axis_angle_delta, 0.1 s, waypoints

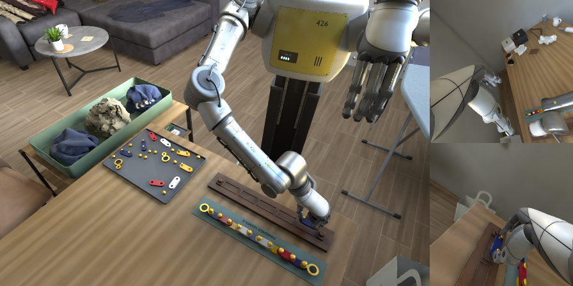R 538 169 73, 0 0 -100, 25 97 0, 26, tips 14 21 134, 16 78 135, 7 47 72, -11 45 64. L 580 131 582, 0 0 -100, -100 0 0, 104, tips 9 10 133, 25 -112 135, 6 -113 135, -11 -113 131. Base. Camera 1056 45 863, -66 -27 -71, -37 93 -1

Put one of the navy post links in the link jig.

right position: 0.0 0.5 -0.2; rotation: 0.58 -0.48 -0.66 0.4; gripper: 1.2; thumb: -0.1 0.6 -0.1; index: 0.0 -0.5 -0.1; middle: 0.0 0.0 0.0; ring: 0.0 -0.1 0.1
left position: 0.0 -0.1 0.0; rotation: 0.65 -0.75 -0.12 0.1
base: 0.0 0.0 0.1
